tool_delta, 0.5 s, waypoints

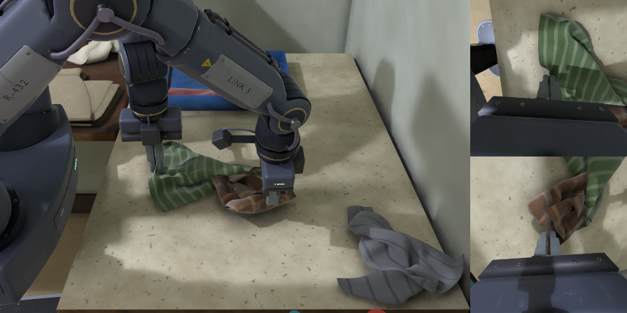R 66 561 652, 0 97 23, -5 -23 97, 6. L -155 579 767, 0 100 0, 100 0 7, 3. Base. Camera 611, 0 59 81, 100 0 0

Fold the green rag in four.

R494543454505500501499 L515501460500500502501
